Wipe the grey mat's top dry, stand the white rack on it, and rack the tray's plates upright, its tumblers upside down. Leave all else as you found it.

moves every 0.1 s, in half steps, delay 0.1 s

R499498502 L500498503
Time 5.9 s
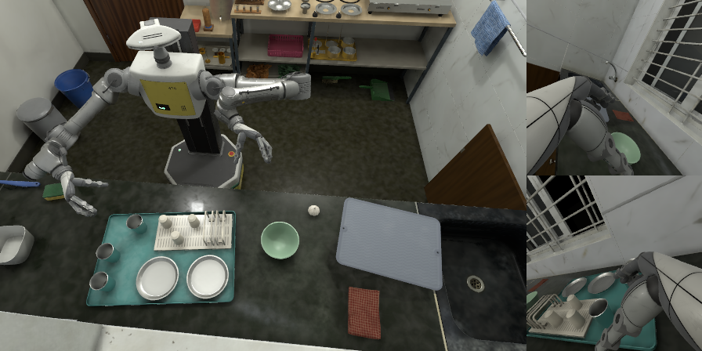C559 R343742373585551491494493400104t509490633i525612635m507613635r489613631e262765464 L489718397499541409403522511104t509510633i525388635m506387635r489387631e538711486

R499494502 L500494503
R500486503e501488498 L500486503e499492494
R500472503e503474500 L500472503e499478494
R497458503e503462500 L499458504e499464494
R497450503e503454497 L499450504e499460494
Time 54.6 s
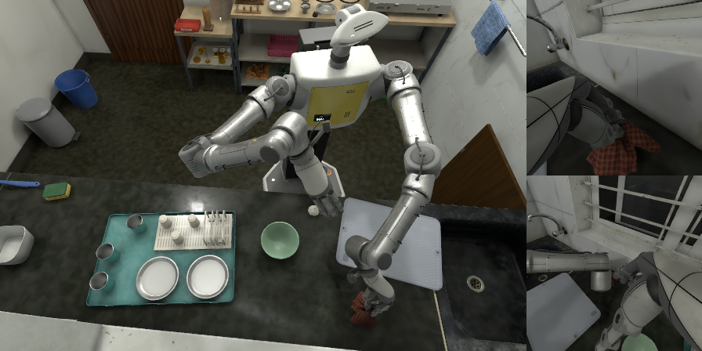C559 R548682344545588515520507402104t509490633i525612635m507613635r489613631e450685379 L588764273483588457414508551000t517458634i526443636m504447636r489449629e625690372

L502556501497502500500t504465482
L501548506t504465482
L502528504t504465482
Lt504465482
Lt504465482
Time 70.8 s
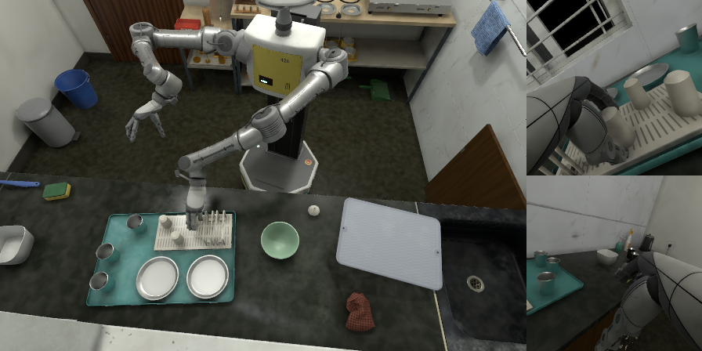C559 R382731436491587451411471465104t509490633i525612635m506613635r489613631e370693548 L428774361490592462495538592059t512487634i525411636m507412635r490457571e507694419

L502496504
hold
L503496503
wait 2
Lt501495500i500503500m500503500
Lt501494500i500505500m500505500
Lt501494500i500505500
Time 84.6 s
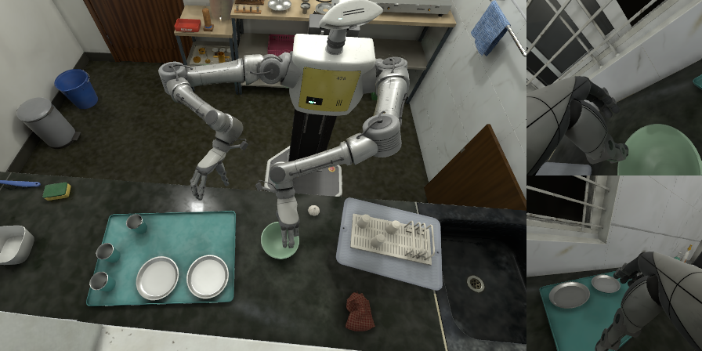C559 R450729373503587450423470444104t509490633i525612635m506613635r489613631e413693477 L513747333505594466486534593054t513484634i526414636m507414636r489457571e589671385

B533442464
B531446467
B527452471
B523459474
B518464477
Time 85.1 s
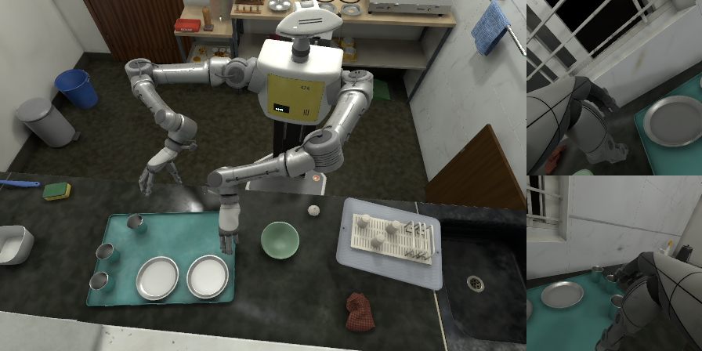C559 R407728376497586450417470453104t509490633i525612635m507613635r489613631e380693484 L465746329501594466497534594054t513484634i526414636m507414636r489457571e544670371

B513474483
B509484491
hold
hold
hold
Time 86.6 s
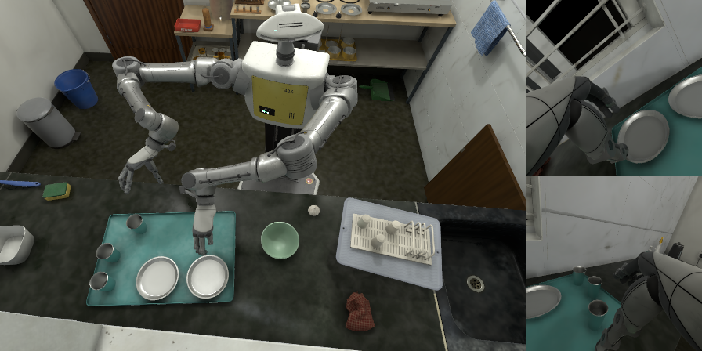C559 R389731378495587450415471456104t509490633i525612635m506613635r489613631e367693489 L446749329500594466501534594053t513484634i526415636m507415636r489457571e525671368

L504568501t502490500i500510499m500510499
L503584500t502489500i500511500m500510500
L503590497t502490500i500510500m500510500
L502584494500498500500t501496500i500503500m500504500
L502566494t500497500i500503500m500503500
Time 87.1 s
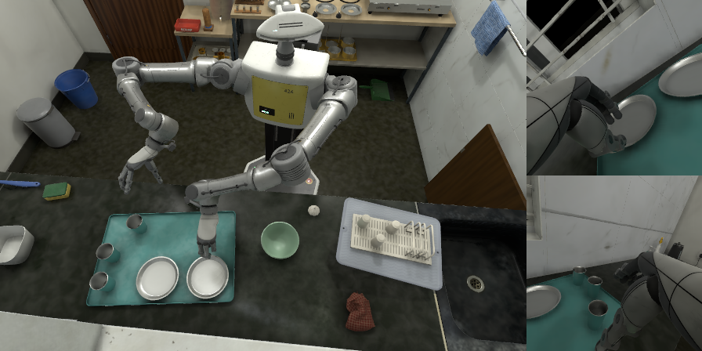C559 R389731378495587450415471456104t509490633i525612635m506613635r489613631e367693489 L446769328500594467501533594024t515470634i526430635m507430635r489457571e522682368

L502548494t500501500i500500501
L503536493t500492498i499505499m499505498r500500499
L503530493t500499500i500501500m500501500r500500501
L504516495t500499500i500502500m500501500
Lt500491498i500505499m500504499r500500498
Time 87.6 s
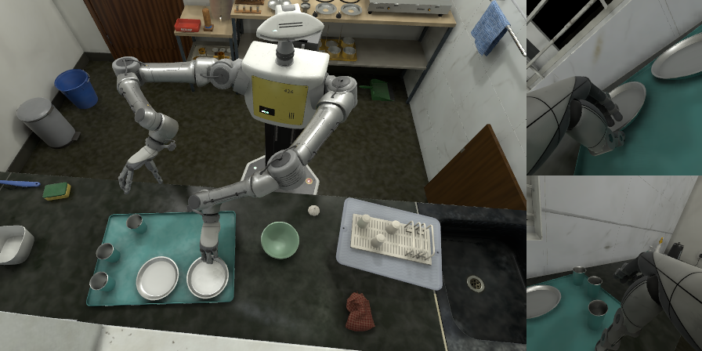C559 R389730378495587450415471456104t509490633i525612635m506613635r489613631e367693489 L446780326500594467500533594017t516466633i525433635m507433635r489457571e520692370

Lt501482494i499510496m499509496
Lt499503501i500498500m500498501r501500500
Lt498510503r500500502
Lt498513504i501493503m501493503r500500502
Lt499505502i500498501m500499501
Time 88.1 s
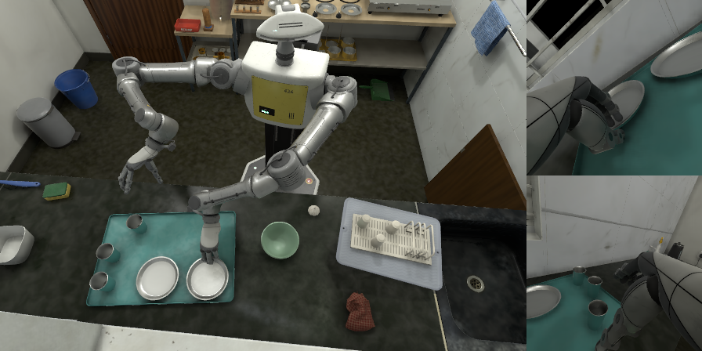C559 R389731378495587450415471456104t509490633i525612635m506613635r489613631e367693489 L446780326500594467500533594014t516463633i525433635m507433635r489457571e520693370

Lt500499501i500504500m500505500
Lt501496500i500507499m500506499
Lt501495500m500506499
Lt501495500i500505500m500506500
Li500504500m499500500
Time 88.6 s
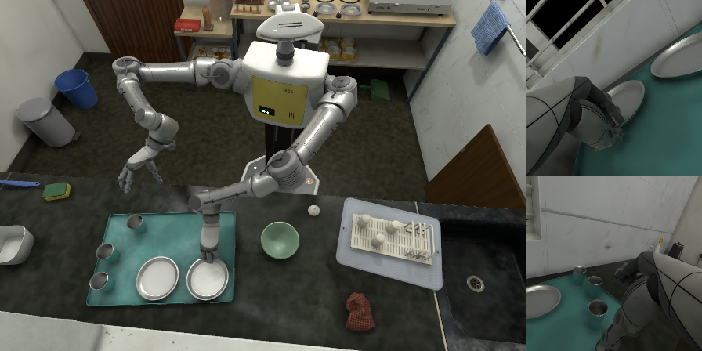C559 R389731378495587450415471456104t509490633i525612635m506613635r489613631e367693489 L446780326500594467500533594006t517460634i526438635m507438635r489457571e520693370

Lt501496500i500501500m500499500
Lt500497499i499501499m500503499
Lt502484494i498509497m500510496r500500498
L502498501t503473487i497515494m499516493r500500497
Lt503470485i497516493m498516492r500500497
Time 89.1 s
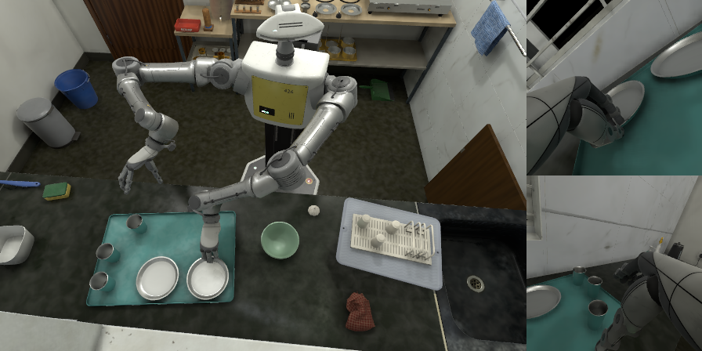C559 R389731378495587450415471456104t509490633i525612635m506613635r489613631e367693489 L446780326500594467500533594001t517457634i525441635m507440635r489457570e520693370

L503484497504500501500t503470485m498516492r500500497
L502464491507500501500t504467483i496515493m499517491r500500497
L503438484513500500500t504465481i496516493m501517491r500500497
L502418478520500501500t504465482r500499497
L503404474526500500500t503467482i498517492r500499497
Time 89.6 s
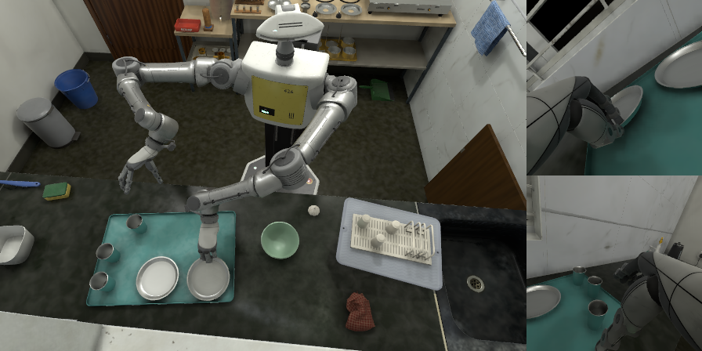C559 R389731378495587450415471456104t509490633i525612635m506613635r489613631e367693489 L446772324500596472501528596000t518455633i524441635m506442635r489457565e522689368

L503400471526500500500t503468483i497518492r500499497
L503402471530500501500t503468483r500499497
L503404471534500499500t503469484m498518490
L508412471536500501500t502470484i496520491m498518489r500499499
L514422473536498503500t502471484r500498499
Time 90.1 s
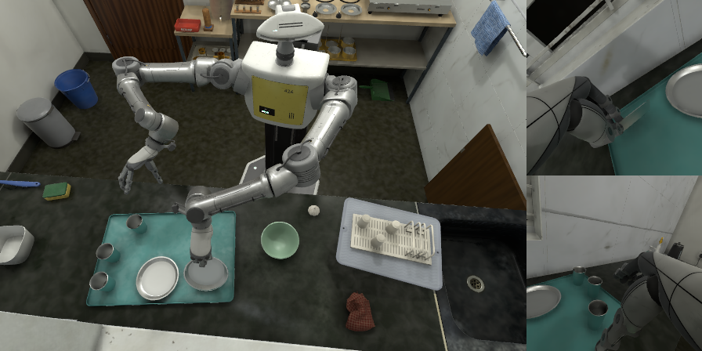C559 R389731378495587450415471456104t509490633i525612635m506613635r489613631e367693489 L446748318501600499500501600000t518453632i525440636m507441636r489455561e529677365

L533432472535496508500t502471484
L550440471533494514500t502470485i494519491
L569450469530490517500t502470485
L581456468528486520500t502470485i493517492
L588462468526486521500t503468483
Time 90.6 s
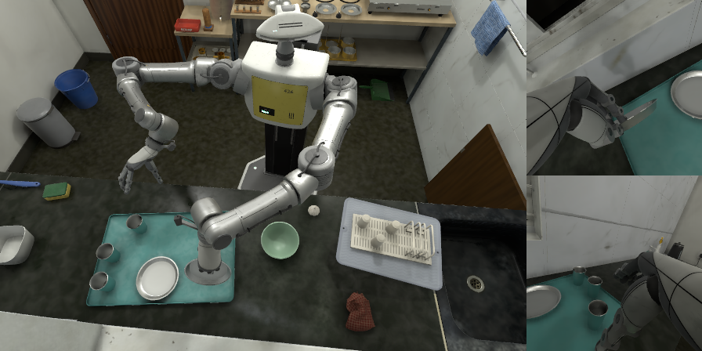C559 R389731378496587450415471456104t509490633i525612635m506613635r489613631e367693489 L457732311489595528496472596000t518455633i531443635m506440636r489453560e539675360

L589464470526486521500t503468483
L588464471526486521500t503468484
L588466471526484521500t503469484
L587468473525486520500t503469484
L581468473523488519500t503469484
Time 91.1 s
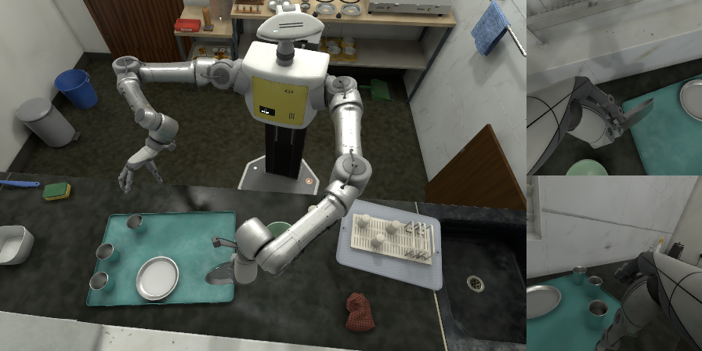C559 R389731378496587450415471456104t509490633i525612635m506613635r489613631e367692489 L478723304466583545492450586000t518455633i529442635m506440636r489453560e562677354

L569474479520490516500t503469484i492518491m499519489
L554480485516490513500t503469484
L532486492509494508500t503469484
L514492499505498504500t503468484
Lt504468483m499519488
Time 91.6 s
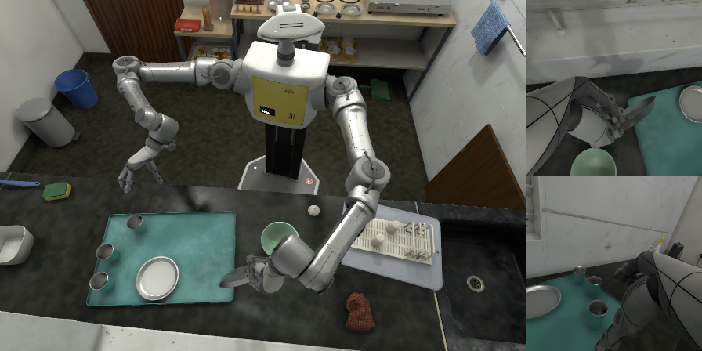C559 R389730378495587450415471456104t509490633i525612635m506613635r489613631e367692489 L491717299454571553492438578000t518456633i530444635m506440636r489453560e575679353

Lt504468483
Lt504468483
Lt504468484 B500500503
Lt504468484i491518491 B500500511
Lt504468483 B499501523
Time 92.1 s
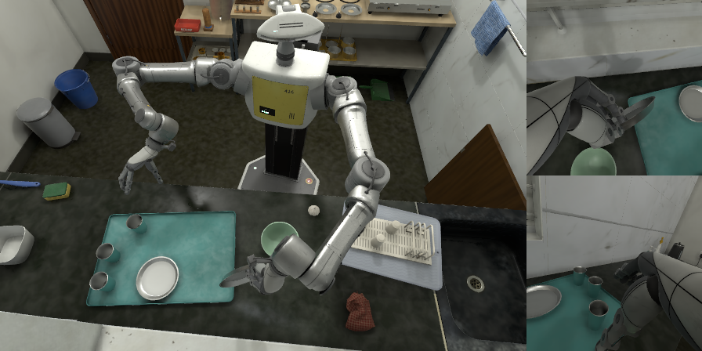C559 R390731378496587450415471456104t509490633i525612635m506613635r489613631e367692489 L492717299454571553492437577000t518456633i530443635m506441635r489453560e575679353

Lt504468484 B499501534
Lt504469484i500519491m500515491 B499501544
Lt503469484m500514492 B499501553
Lt503469484 B498502562
Lt503470485 B498502569
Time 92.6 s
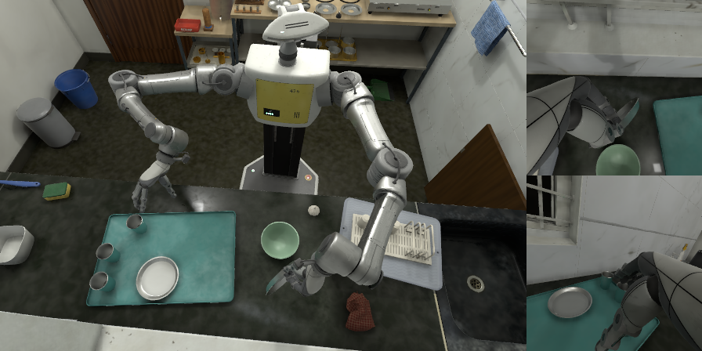C559 R408731359503587450423471444104t509490633i525612635m506613635r489613631e369692468 L521717296446571545480437575000t518454633i520441635m505444634r489453560e593679361

Lt502470484 B498502574
Lt502470484 B498502579
Lt502470484 B498502582
Lt501470485i501520491 B498502584
Lt501470485 B497502583
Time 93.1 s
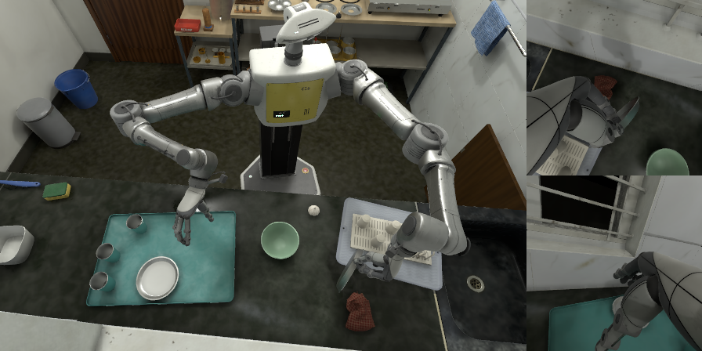C559 R450731332517587453441471425104t509490633i525612635m506613635r489613631e381692428 L575717303436571529460437567000t518454633i520441635m506444634r489453560e626679385

Lt500470485 B497502582
Lt500470485 B498502579
Lt500470485 B498502574
R497500500 Lt499470485i502521490 B500502569
Lt499470485m500513492 B500501561
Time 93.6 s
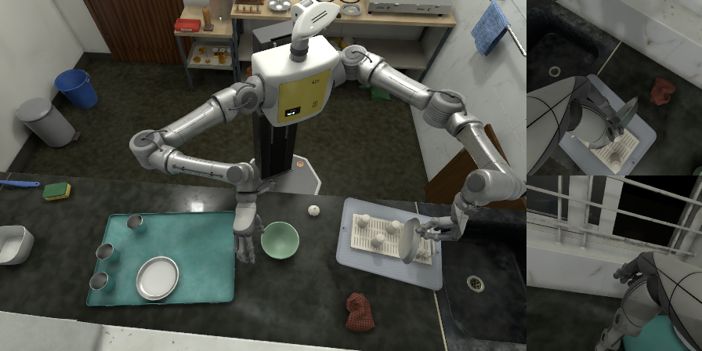C559 R499729320529587459465470411104t509490633i525612635m507613635r489613631e405693390 L627716328430571509443437553000t518454633i519441635m506444634r489453560e652679418

Lt499470485 B500500551
Lt498470485m501514492 B499500542
Lt498470485i501521490 B499500532
Lt497470485 B499501522
Lt497470484i500520490m500513492
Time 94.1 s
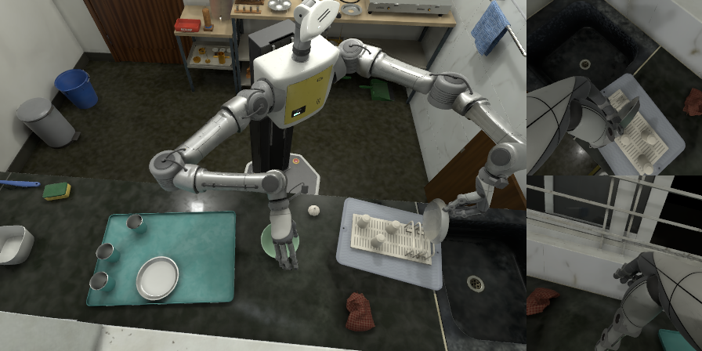C559 R526730317535587465479470407104t509490633i525612635m506613635r489613631e425693370 L652717345430571498435437544000t518455633i523441635m506444634r489453560e663680441

Lt497470484i497518491m499515491
Lt497470484
Lt497469484m497514492
Lt497468484i502517492
Lt496468484
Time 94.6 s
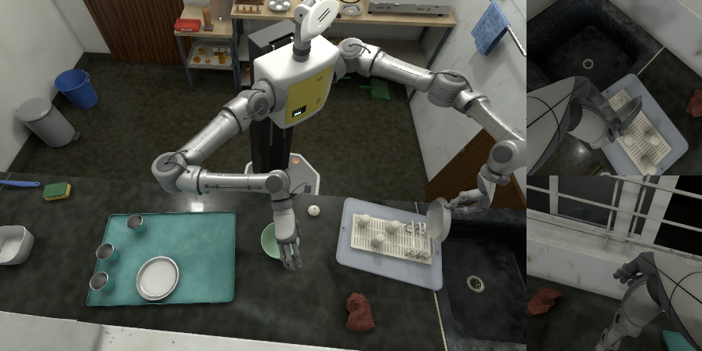C559 R528730317535587465480470407104t509490633i525612635m506613635r489613631e428693369 L653717346430571497435437543000t517456633i520444634m508444634r489453560e664680444

Lt496468484
Lt496468483i502518491
Lt496468483
Lt495468483
Lt495468484i501517491m497514492
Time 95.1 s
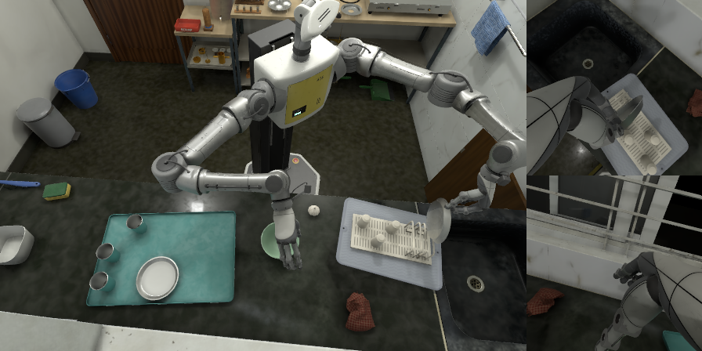C559 R528730317535587465480470407104t509490633i525612635m506613635r489613631e428693369 L653717346430571498435437543000t518456633i520443634m508443634r489453560e664680444

L494500501497500500500t495468484
L484502497491502505500t495469484
L474510494484504510500t494469484i501519491
L465522492479504514500t494469484
L468536495479504514500t494469484i500518491
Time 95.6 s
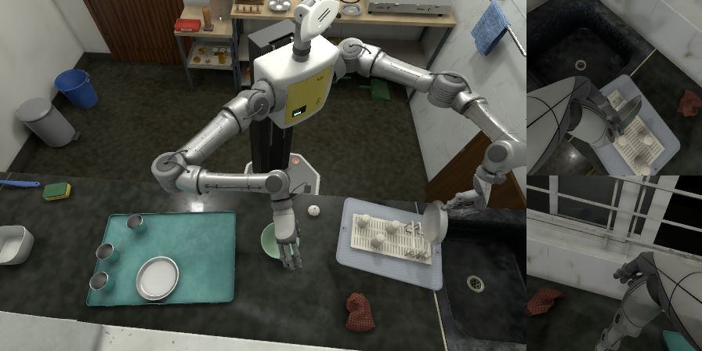C559 R528730317535587465480471407104t509490633i525612635m506613635r489613631e427693369 L650719344427568494439438549000t518455633i522442635m507443634r489453560e666682446

L481550498t493469484i499516492
L496560499495500503500t493469484i497512495
L500564500t494467483i496505498m498516490
L502560501t494468484i497513495
L502552501t494469484i497514494m498514492
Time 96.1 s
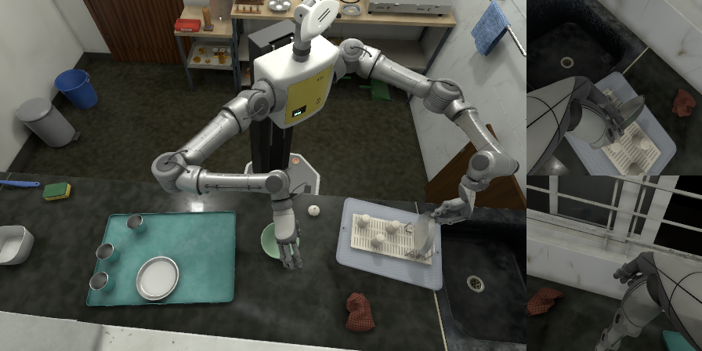C559 R528730317535587465480471407104t509490633i525612635m506613635r489613631e427693369 L647733343423563489442439555000t518456633i526441635m507443634r489453560e669694450

L499546502t493469484
L497542500t493469484
L496534502t494468484
L497518500t494468484
L497504500t494468484
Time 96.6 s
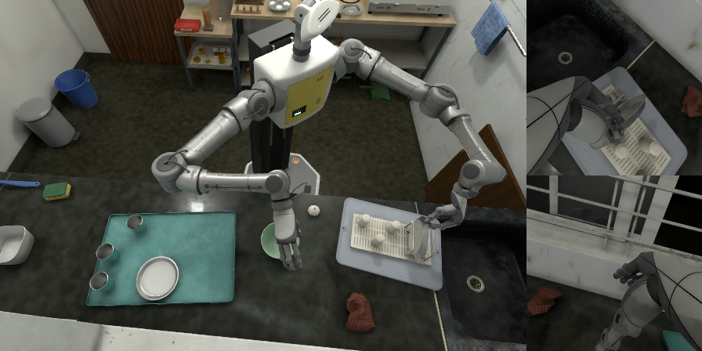C559 R528730317535587465480470407104t509490633i525612635m506613635r489613631e427693369 L647744343423563489442439555000t517456633i526442635m510443634r489453560e668700450

Lt494468484m496515492
Lt494468484
Lt496480492i498508497m498509495
Lt499497499i500501500m503502499
Lt500501500i500499500m504500500
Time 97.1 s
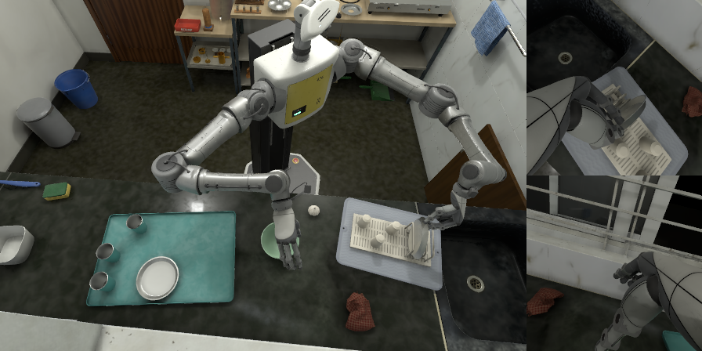C559 R528730317535587465480470407104t509490633i525612635m506613635r489613631e428693369 L647744343423563489442439555000t517457633i526442635m506443634r489453560e668701450

Lm502499500
Li500499500
Lt500500499i500498500m501498500
Lt500503499i500495500m501496499
Lt499508500i500492500m500491500r500502504
Lr500501505
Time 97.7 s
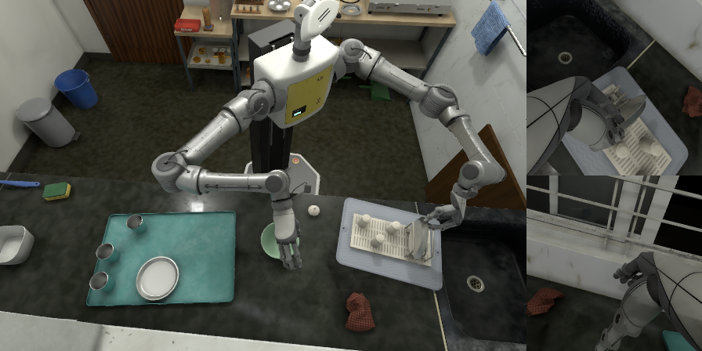C559 R528730317535587465480470407104t509490633i525612635m506613635r489613631e428693369 L647744343423563489442439555004t517460633i526439635m510440634r489453560e668701450

Lt499504501m498494501r500501506
L503492503i500498500m498498501r500501506
L515480504m498499501r500501505
L525460505r500502504
L525436505
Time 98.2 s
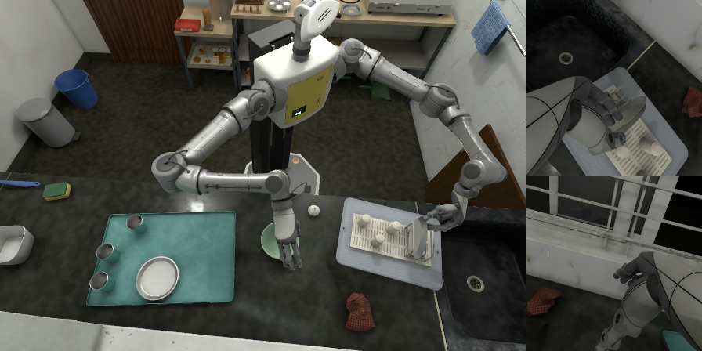C559 R528730317535587465480471407104t509490633i525612635m506613635r489613631e427693369 L649743343423563489442439555019t516467634i526432635m508432635r489455569e668700450

L522426505499502494500
L521432509495504481500
L520452514494506469500
L520472516492508465500
L521488515492508462500
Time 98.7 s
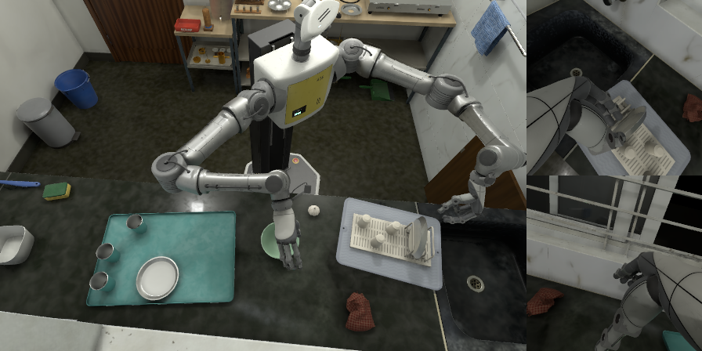C559 R528730317535587465480471407104t509490633i525612635m506613635r489613631e427693369 L655728345431571489437448557019t516467634i526432635m507432635r489457571e671689452

L521496515492508462500
L519496515492508462500
L520496516492508462500
L520496516492506462500
L520498516492506462500
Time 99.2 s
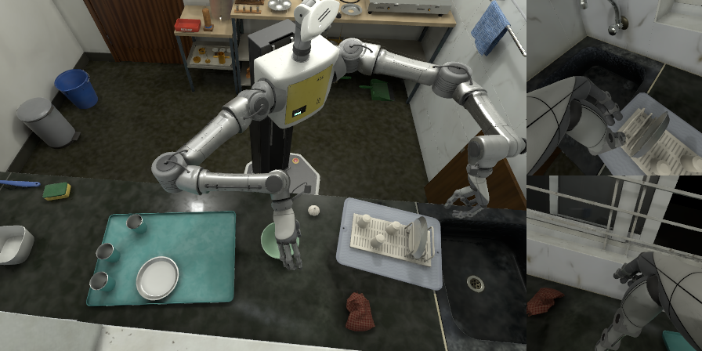C559 R528730317535587465480471407104t509490633i525612635m506613635r489613631e427693369 L663727349457589487428475565019t516467634i526432635m507432635r489457571e674682459

L519498515492508462500
L520498516492508462500
L519498515492508462500
L520500516493506464500
L519502518493506464500
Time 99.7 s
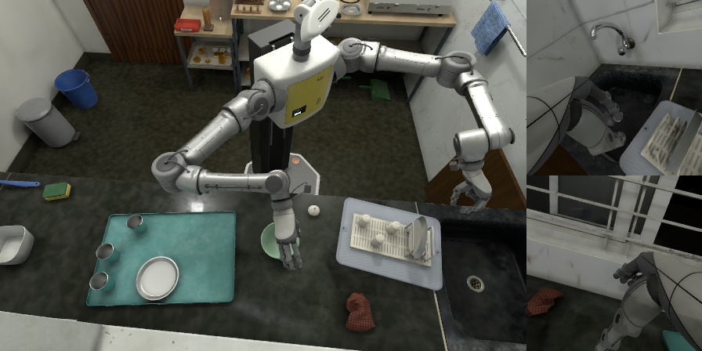C559 R528730317535587465480471407104t509490633i525612635m506613635r489613631e428693369 L670727353488598482429505571019t516467634i526432635m507432635r489457571e677676465

L520500516492506465500
L517498514492506468500
L514498511494506472500
L508500509496504479500
hold
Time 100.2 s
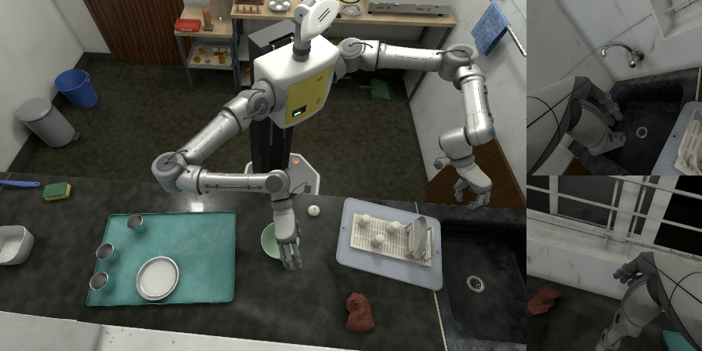C559 R528730317535587465480470407104t509490633i525612635m506613635r489613631e428693369 L676728356516596476438529573019t516467634i526432635m507432635r489457571e678673470

hold
hold
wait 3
L496498499
hold
hold
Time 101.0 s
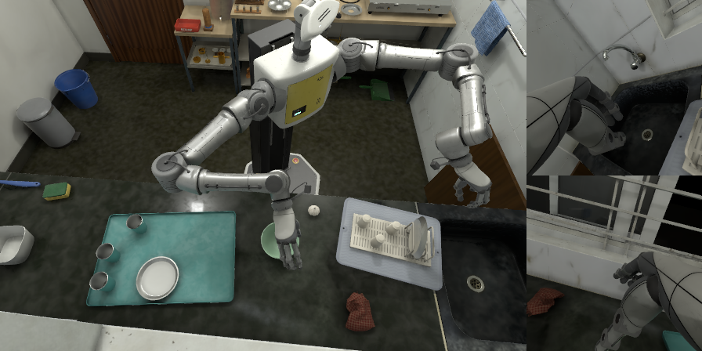C559 R528730317535587465480470407104t509490633i525612635m506613635r489613631e428693369 L677728356520595475440532573019t516467634i526432635m507432635r489457571e678673470

hold
B500500499
B500499494
B499497487
B498495478
B498494470
B498492462
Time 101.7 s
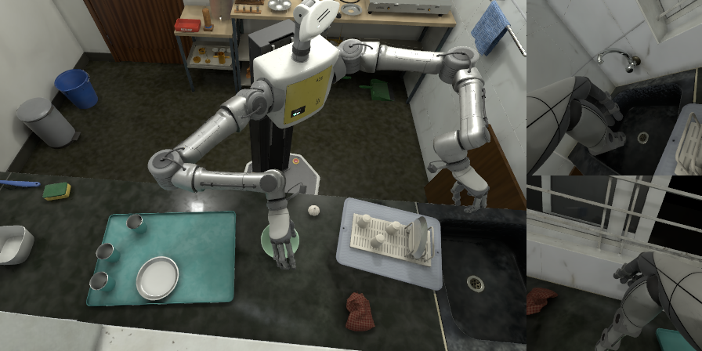C559 R521730317534587464477470407104t509490633i525612635m506613635r489613631e422693372 L672728351519595475442532575019t516467634i526432635m507432635r489457571e676673465

B497490454
B496488447
B496487441
L495500496500500497500 B496486435
L498500499 B495486430
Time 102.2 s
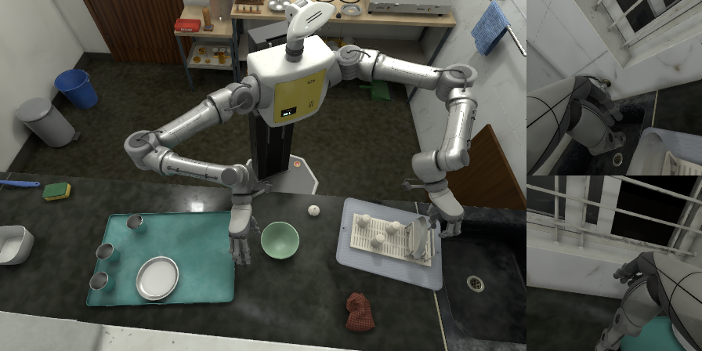C559 R485730320527587458461470413104t509490633i525612635m506613635r489613631e398693391 L640728328514595472456532584019t516467634i526432635m507432635r489457571e663673438

B494485425
B493483421
B492483418
B492483415
B492483413
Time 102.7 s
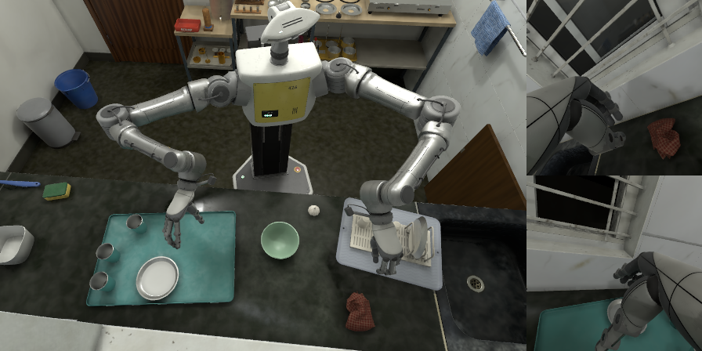C559 R432731335516587453439471426104t509490633i525612635m506613635r489613631e367693428 L583729301507595469481532593019t516467634i526432635m507432635r489457571e636673402

B492483413
B493483413
B493482413
B494483415
B494483418
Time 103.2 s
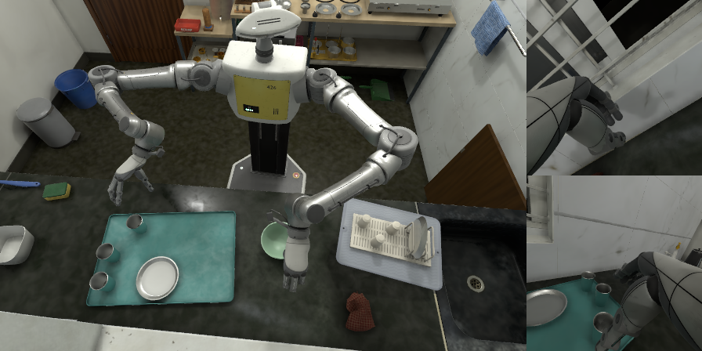C559 R379730373500587450419471449104t509490633i525612635m506613635r489613631e346692481 L511728293497595468511532594019t516467634i526432635m507432635r489457571e594672372

B494484421
B494483424
B494485429
B495486435
B495487440
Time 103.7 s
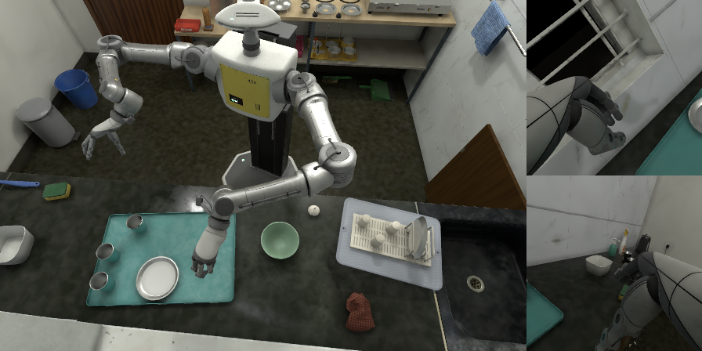C559 R342730418486587452408471473104t509490633i525612635m506613635r489613631e341694529 L448727305488595470536532587019t516467634i526432635m507432635r489457571e550673357

B496489447
B497492454
B498493462
B498494470
B498495478
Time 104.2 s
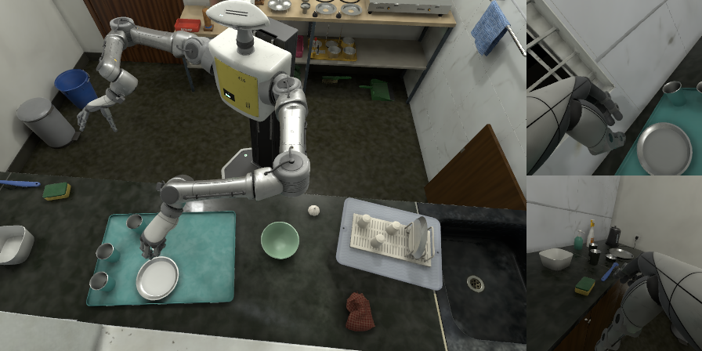C559 R327731451478587456405471490104t509490633i525612635m506613635r489613631e346693562 L410729320483595473552532579019t516467634i526432635m507432635r489457571e519673355

B499497486
B499499494
hold
hold
hold
